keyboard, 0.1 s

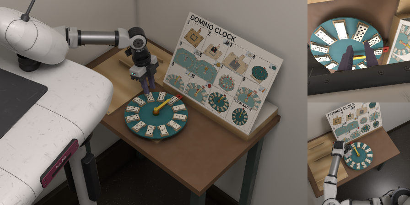R -38 1331 1419, 18 98 -11, 60 -2 80, 26. Base. Camera 1422, -1 70 71, 100 2 0

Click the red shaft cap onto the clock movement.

> a4 f2 w22 k2 q2 l3
